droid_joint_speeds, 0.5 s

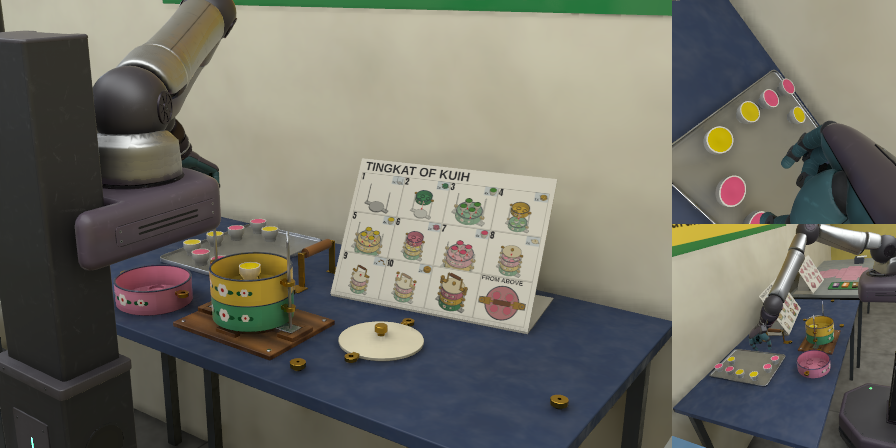R joints -25 71 36 74 90 -51 -93, 537 392 142, -6 -20 -98, 98 17 -10, 32, tips 15 15 124, 15 79 125, 6 43 74, -10 40 66, -21 39 59. Torso joints 835. Base. Camera -693 -957 659, 75 58 -30, 61 -79 -1

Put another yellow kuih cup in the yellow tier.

[-0.23, 0.47, -0.02, -0.67, -0.05, 0.12, -0.47, 0.67, 0.000, 0.000, 0.000, 0.000, 0.000, 0.000, 0.000, 0.000, 0.000, 0.000, 0.000, 0.000, 0.000, 0.000, 0.000, 0.000, 0.000, 0.000, 0.000]
